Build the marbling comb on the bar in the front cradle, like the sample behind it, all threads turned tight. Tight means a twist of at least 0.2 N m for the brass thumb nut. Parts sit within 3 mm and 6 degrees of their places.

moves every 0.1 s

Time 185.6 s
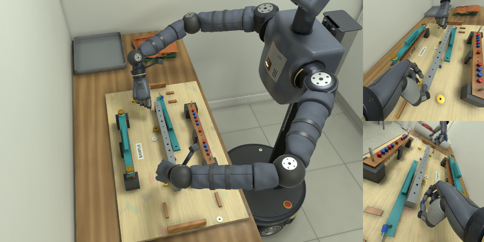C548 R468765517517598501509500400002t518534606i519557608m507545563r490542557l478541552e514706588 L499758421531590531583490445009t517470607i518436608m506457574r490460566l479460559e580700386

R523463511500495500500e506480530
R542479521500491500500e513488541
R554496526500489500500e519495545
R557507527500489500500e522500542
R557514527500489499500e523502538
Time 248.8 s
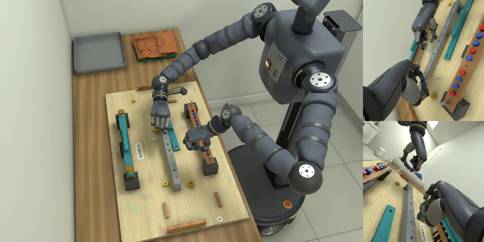C548 R486756466495578438516439422008t518530606i518564607m506544574r490540566l478539560e526736579 L515750442488594469597504475000t518465606i519445608m506456563r490457556l478458551e592701381

L484486545474497509500e420509545
L494487548473497509500e421501555
L507490548473497509500e429501564
L518494540477497508500e440482562
L523499527483499506500e450444558
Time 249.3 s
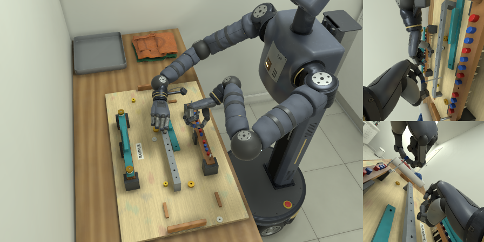C548 R486757466495578438516439422008t518530606i518564607m506544574r490540566l478539560e526736579 L516744464477569431597509477000t518465606i519445608m506456563r490457556l478458551e553701410

L523502514486499505500e459417565
L521505504488497504500e472429565
L516511497492497502500e486468542
L510515494e495497515
L505514495t501492496i501508495m500499499e498506503
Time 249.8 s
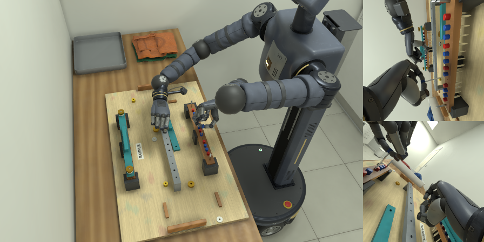C548 R486756466495578438516439422008t518530606i518564607m506544574r490540566l478539560e526735579 L524747465475556421597511477000t518465606i519445608m506456563r490457556l478458551e540676434

L502509497t501496498i501505497
L501504500t501497499i501504498
hold
L500500501
Li501505497
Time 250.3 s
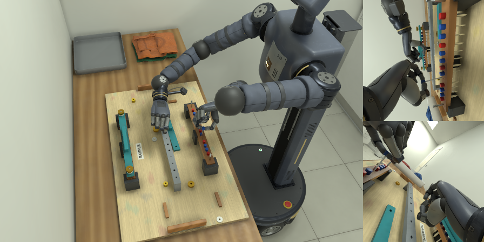C548 R486756466495578438516439422008t518530606i518564607m506544574r490540566l478539560e526736579 L524750465476557421597510478001t519466606i519444608m506455562r490457556l478458551e540678435

hold
hold
L501500500499500497500
L501500499497500495500
L501499498498500496500
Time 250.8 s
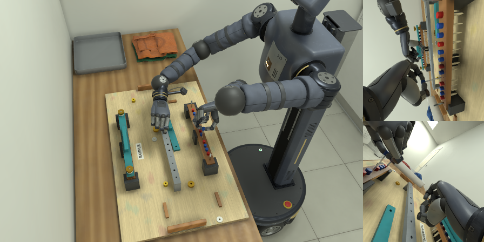C548 R486756466495578438516439422008t518530606i518564607m506544574r490540566l478539560e526736579 L525750464478556420597505478002t519466606i519444608m506455562r490457556l478458551e540677434

hold
L500500500
hold
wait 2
L500501500500500499500
L500502500501500498500
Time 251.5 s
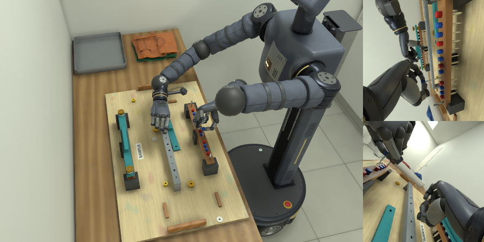C548 R486756466495578438516439422008t518530606i518564607m506544574r490540566l478539560e526736579 L525750464479557420597504478002t519466606i519444608m506455562r490457556l478458551e540677434

L499503500
L500504500500499499500
L500504500
L500502500500500500500
L500501500
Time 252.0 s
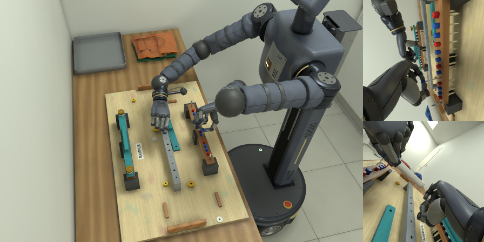C548 R486756466495578438516439422008t518530606i518564607m506544574r490540566l478539560e526736579 L524752464481557420598502478002t519466606i519444608m506455562r490457556l478458551e540678434

hold
hold
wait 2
L500505500
L500511500
L500517500
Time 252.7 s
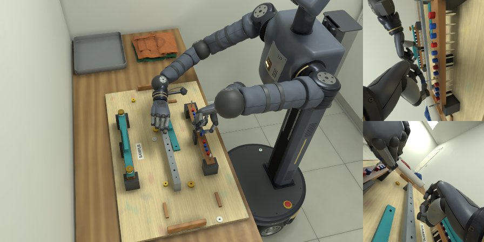C548 R486756466495578438516439422008t518530606i518564607m506544574r490540566l478539560e526736579 L524754464481557420598503478002t519466606i519444608m506455562r490457556l478458551e540680434

L501519500
L500516500e498510505
L500513500e498505506
L500510500e499506502
L501507500e500507502
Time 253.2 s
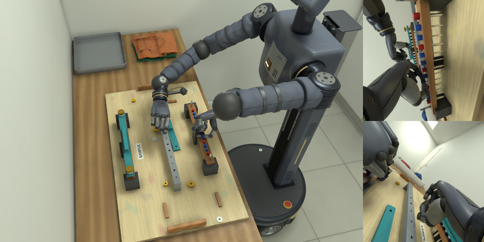C548 R486756466495578438516439422008t518530606i518564607m506544574r490540566l478539560e526736579 L524762464481557420598502478002t519466606i519444608m506455562r490457556l478458551e539685436

hold
L500500500
hold
hold
L500500500t500498499i500502498
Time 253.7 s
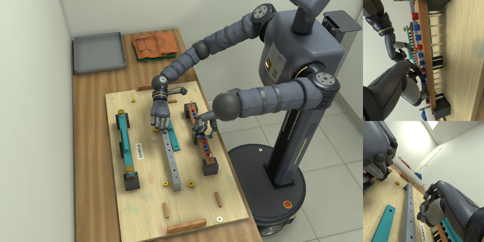C548 R486756466495578438516439422008t518530606i518564607m506544574r490540566l478539560e526736579 L525763464481557420598503478002t519466606i519444608m506455562r490457556l478458551e539686436

Lt500500499i500501500
Lt500502500i500499500
Lt500503500i500497500
Lt500504501i500496500
Lt499504500i499494500m500501503r500501502l500501501
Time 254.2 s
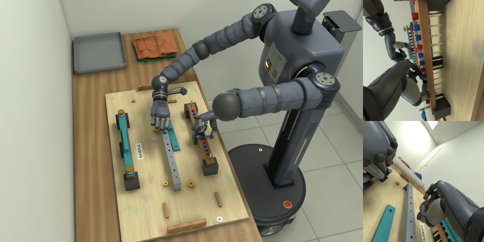C548 R486756466495578438516439422008t518530606i518564607m506544574r490540566l478539560e526736579 L524763464481557420598503478007t519470607i519440608m506455562r490457556l478458551e539686436

Lt499501500m500502507r500504504l500501503
Lm500502508r500501505l500501503
Lm500501507r500501503l501502505
Lm500500505r500499505l500500503
Ll500500503
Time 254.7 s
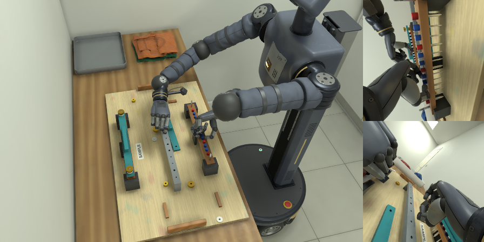C548 R486756466495578438516439422008t518530606i518564607m506544574r490540566l478539560e526736579 L524763464481557420598502478008t518470606i518436608m506457572r490459562l478460556e539686436

Lm500500502l500500502
Lr500500502
R501498500 L500497500t500503500i500497500l501500501
R503495500501501500500 L500492500r500501501l501500501
R506489501502502501500 L499479502500500499500r500501501
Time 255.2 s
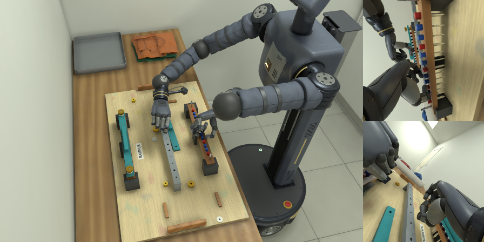C548 R486755466494579439515440421008t518530606i518564607m506544574r490540566l478539560e526735580 L524760464481557420598502478012t518473606i518434608m506457574r490459565l479460559e539685436

R511480503503503502500 L496462505500500498500
R516473504504504502500e490475520 L495448507500499494500l500501501e507460491
R519469504505505502500 L497441508499498489500e511452490
R517473503504505502500 L500439507500497483500e517444491
R512482502502504501500 L504441507501498476500e521449486
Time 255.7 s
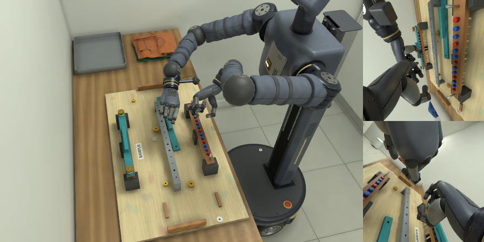C548 R494742468486583445511446416008t518530606i518564607m506544574r490540566l478539560e521723589 L524731468495560420597483481013t518473606i518434608m506457574r490460566l479461560e544663431

R506490501501502500500 L505447506504500473500e524457484
R502496500 L502457504507501472500e522469483
L497467502509503472500e516486482
L493475500512506473500e510502478
L490481495515508476500e508512475
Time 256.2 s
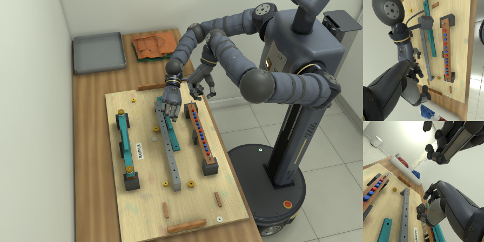C548 R495740468486583446510447416008t518530606i518564607m506544574r490540566l478539560e520721590 L524712470522568430575443468013t518473606i518434608m506457574r490460566l479461560e554650422

L488484490518510479500e508516474
L487485485520511482500
L485485480522512485500
L484485474524513490500
L484486468525514495500
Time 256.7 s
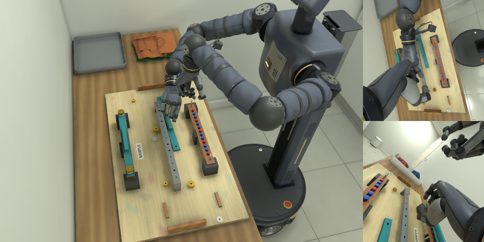C548 R495740468486583446510447416008t518530606i518564607m506544574r490540566l478539560e520721590 L516705461530585456548447430013t518473606i518434608m506457574r490460566l479461560e560661406

L484489463525514500500
L485495458525513505500
L486504453524512510500
L488515449522511515500
L491527449519509517500
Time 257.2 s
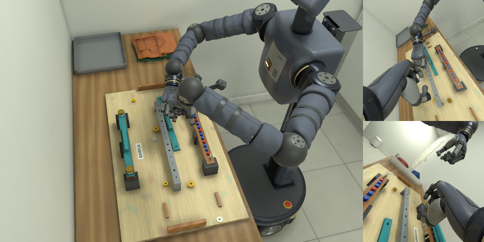C548 R495740468486583446510447416008t518530606i518564607m506544574r490540566l478539560e520721590 L508707438507599492534490406013t518473606i518433608m506457574r490460566l479461560e576677388

L494539453515507517500
L495549463510505514500
L494554476505503510500
L489556487502502504500e502519500
L481557492499503499500e485516508
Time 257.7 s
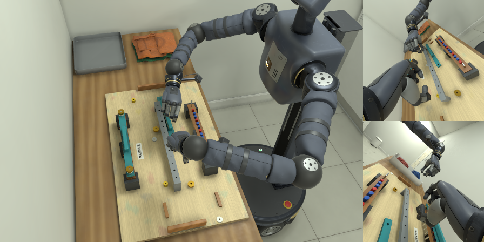C548 R495740468486583446510447416008t518530606i518564607m506544574r490540566l478539560e520721590 L503735423490599506528509404013t518473606i518434608m506457574r490460566l479461560e589693381

L475558493498503496500e472518515
L474560494497502495500
L477558494497502496500
L479555495498502497500
L483547496498502497500
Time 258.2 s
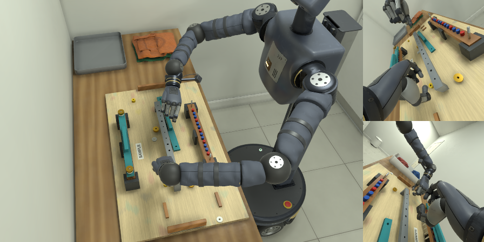C548 R495740468486583446510447416008t518530606i518564607m506544574r490540566l478539560e520721590 L491766420498600503524503403013t518473606i518434608m506457574r490460566l479461560e573705392

L489535497
L493523498
L497513499499500500500
L499506500e496499503
hold
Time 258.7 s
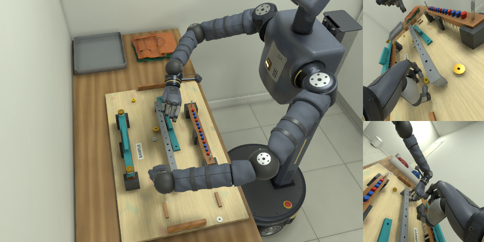C548 R495740468486583446510447416008t518530606i518564607m506544574r490540566l478539560e520721590 L488775419500600501523502403013t518473606i518434608m506457574r490460566l479461560e566710399

hold
hold
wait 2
L500505503
L499510507
L499512507
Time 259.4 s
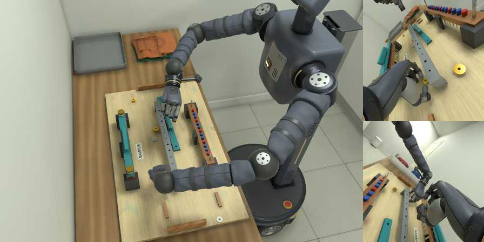C548 R495740468486583446510447416008t518530606i518564607m506544574r490540566l478539560e520721590 L488777420499600501523501403013t518473606i518434608m506457574r490460566l479461560e566710399

L499510506
L500508503
L501506501
hold
L500501500
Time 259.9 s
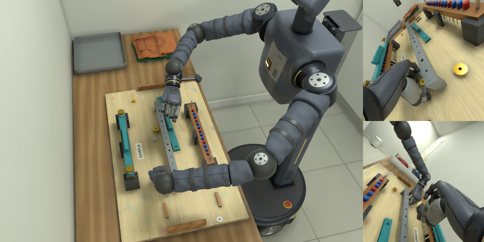C548 R495740468486583446510447416008t518530606i518564607m506544574r490540566l478539560e520721590 L488781421499600501523502403013t518473606i518434608m506457574r490460566l479461560e565712401

hold
hold
Lt500495500i500505500
hold
Li501505500
Lt500498500i501505500
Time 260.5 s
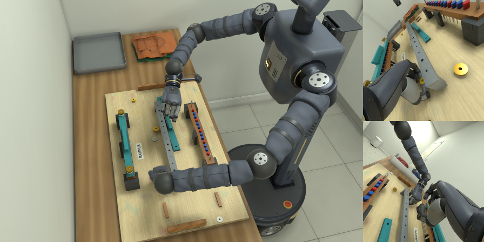C548 R495740468486583446510447416008t518530606i518564607m506544574r490540566l478539560e520721590 L488781421499600501523502403007t518469606i518437608m506457574r490460566l479461560e565713401

Li501505500
Lt500502499i500501499
Lt500498498i500503498m500500499r500500498l500499498
Lt501494496i501506496m500500497r500500497l501500497
L500498500t501492497l501499497
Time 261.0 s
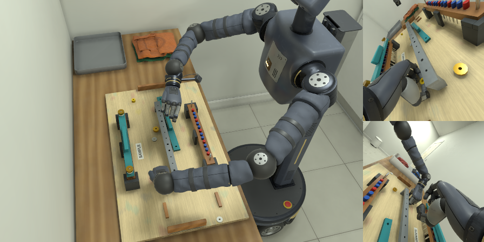C548 R495740468486583446510447416008t518530606i518564607m506544574r490540566l478539560e520721590 L488781421499600501523501403004t518468605i518440607m507457573r490460564l479461558e565713401

L500493500t500492497i501508496m500500497r500500497l501499497
L500488500i501509496m500500497r500500497
L500486500m500500497l500500498
L500489501m500500497r500500497l500500498
L500494501
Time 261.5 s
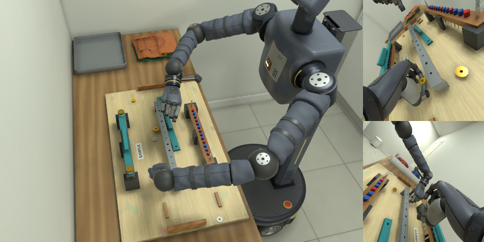C548 R495740468486583446510447416008t518530606i518564607m506544574r490540566l478539560e520721590 L488776421499600501523501403004t518467606i518440608m507457568r490460561l479460555e566710399

Lm500500497r500499497l500499498
hold
hold
Lm500499498r499499498l500499498
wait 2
L500495500m500499499r500498499
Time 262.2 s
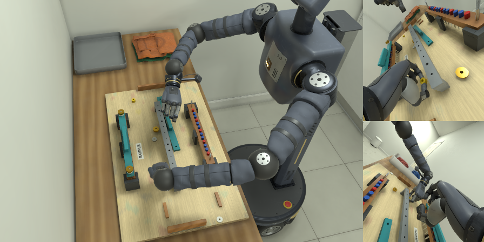C548 R495740468486583446510447416008t518530606i518564607m506544574r490540566l478539560e520721590 L488775421499600501523501403004t518467606i518440608m507456564r490458556l478458551e566710399

L501488500
L503473501500499500500e507485489
L507461503500497500500
L520463508500491499500
L533471513501485499500
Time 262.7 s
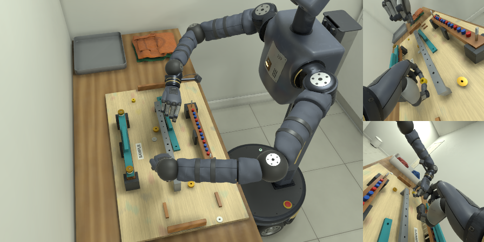C548 R495740468486583446510447416008t518530606i518564607m506544574r490540566l478539560e520721590 L492761423500600501529501404005t518467606i518440608m507455563r490457556l478458551e573703391

L542475517502481500500
L547474520502478500500e555480471
L550474523502477500500
L552476524502476500500
L550485523502477499500
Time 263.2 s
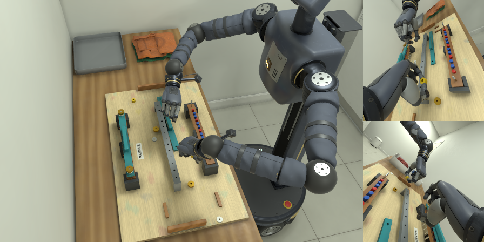C548 R495740468486583446510447416008t518530606i518564607m506544574r490540566l478539560e520721590 L514749432498600502561503421005t518467606i518440608m507455563r490457556l478458551e602694378

L546497521502479499500
L534510516502484499500
L516519508
L503520503
L499514501
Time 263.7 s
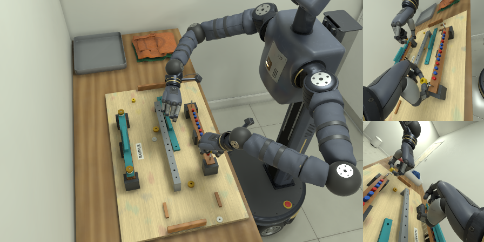C548 R495740468486583446510447416008t518530606i518564607m506544574r490540566l478539560e520721590 L531752440498600504580504440005t518467606i518440608m507455563r490457556l478458551e613694376

L500507500
hold
hold
hold
hold
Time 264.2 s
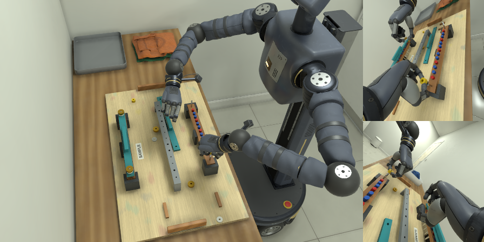C548 R495740468486583446510447416008t518530606i518564607m506544574r490540566l478539560e520721590 L531755440498600504580504440005t518467606i518440608m507455563r490457556l478458551e613694376

hold
hold
L500500499
L501501499
L501501499
L500502500500500501500
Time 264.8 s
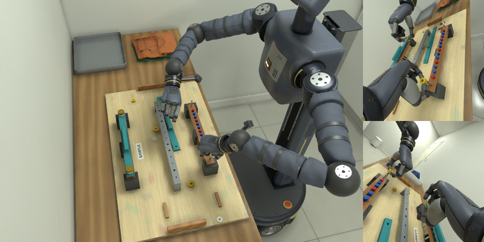C548 R495740468486583446510447416008t518530606i518564607m506544574r490540566l478539560e520721590 L531755440498600504580504440005t518467606i518440608m507455563r490457556l478458551e613694376

L500502500
L501503500
L501503500
L500503500
hold
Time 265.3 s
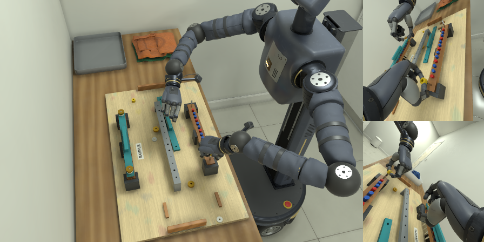C548 R495740468486583446510447416008t518530606i518564607m506544574r490540566l478539560e520721590 L531756440497600504580505440005t518467606i518440608m507455563r490457556l478458551e614694376

hold
hold
hold
hold
L500507500
L500514500
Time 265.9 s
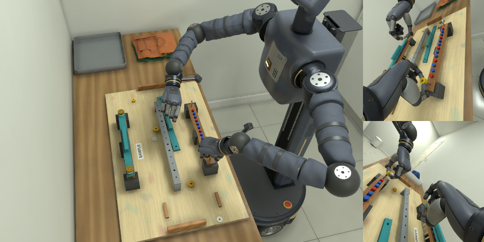C548 R495740468486583446510447416008t518530606i518564607m506544574r490540566l478539560e520721590 L531757440497600504580505440005t518467606i518440608m507455563r490457556l478458551e614695376

L500517501
L500516500
L499513500
L500509500
L500505500
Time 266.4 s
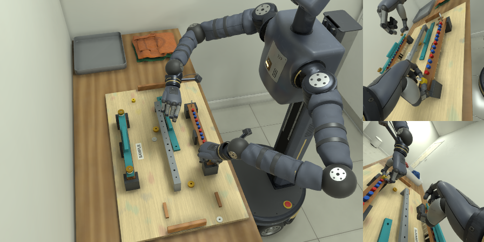C548 R495740468486583446510447416008t518530606i518564607m506544574r490540566l478539560e520721590 L531765440497600504580505440004t518467606i518441608m507455563r490457556l478458551e612697376

hold
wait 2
Lt501497499i501505498
Lt500500499i500501500
Lt500502500i500499500
Lt500503501i500497500
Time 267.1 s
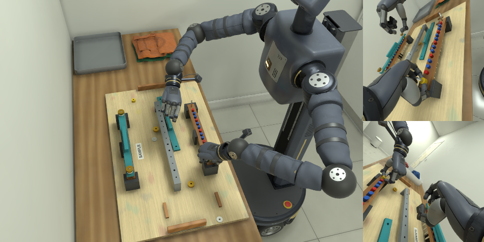C548 R495740468486583446510447416008t518530606i518564607m506544574r490540566l478539560e520721590 L531765440497600504580505440005t518468606i518440608m507455563r490457556l478458551e612697376

Lt500503501
Lt500502500
hold
Lt499501499
hold
Lt500499500i500499500m500501502r500501502l500501501
Lm500501506r500502504l500501504
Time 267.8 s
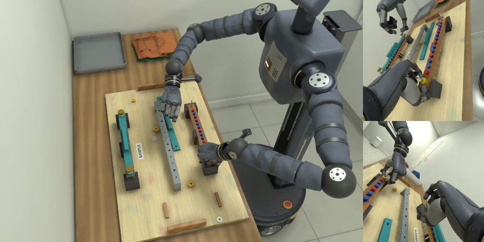C548 R495740468486583446510447416008t518530606i518564607m506544574r490540566l478539560e520721590 L531765440497600504580505440010t517471606i518437608m507455563r490457556l478458551e612697376

Lr500504505l501502506
Lm500500506r500502506l500500504
R499501502501500500500t500497500i500503500 L500497500m500500506r500500504l500500502
R497503505502501499500 L500493500r500499503l500500502
R490507514503501499500 L500483500501499500500r500500502
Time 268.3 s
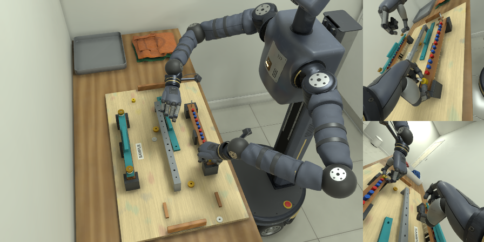C548 R494741469486584447509448415011t518528606i518566608m506544574r490540566l478539560e520720590 L531764440497600504580505440008t518470606i518436608m507456573r490459563l478460556e612697376

R481512526506502498500 L499470498r500500502
R474517536508503497500 L496467488506496499500r500500502l500500501
R471519541509504496500 L492474471514491499500m500500501
R470521542509504496500e504494516 L488482458520486500500l501500501
R470520542509504496500e503493514 L486485453521484500500
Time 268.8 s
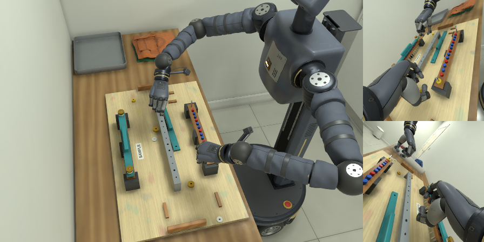C548 R481750488488591460502460408013t518528606i518566608m506544574r490540566l478539560e522719598 L527750430496598522587514452009t518470606i518436608m507456574r490460566l478460558e621692376

R469521543510504496500e502494510 L486486453522484500500
R469521543510504496500e501496506 L487485455522485500500l500501501
R469521543510504496500e500495504 L489487462518487500500
R469521543510504496500e498495501 L492491474513491500500
R469521543510504497500e497495498 L496495486507495500500
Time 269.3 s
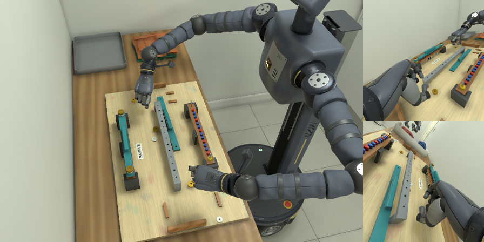C548 R464762512493597478492477403013t518528606i518567608m506544574r490540566l478539560e523716601 L521743409487585551595526482009t518470606i518436608m507456574r490460566l479461559e627691376

R469521543510503496500e496495494 L499498495503498500500
R470520541510503496500
R472520538509504497500
R477516533508503498500 L500500501
R483512525506502498500
